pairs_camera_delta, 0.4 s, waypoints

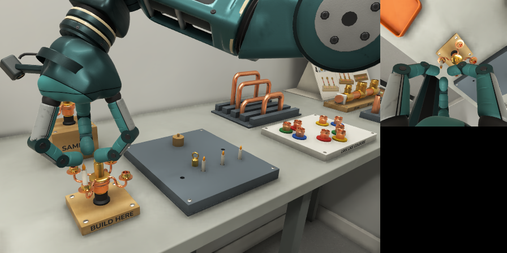R -138 46 395, -4 93 36, 62 -26 74, 18, tips 0 -18 136, 15 8 136, -15 9 136. Camera 286, 4 -93 -36

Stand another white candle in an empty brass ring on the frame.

position x=+107 y=+3 z=+93 rotation rx=-1.1 ry=+26.1 rz=+9.9 grip=+1 thumb thumb_x=+0 thumb_y=+0 thumb_z=+0 index index_x=+0 index_y=+0 index_z=-1 middle middle_x=-1 middle_y=+0 middle_z=+0
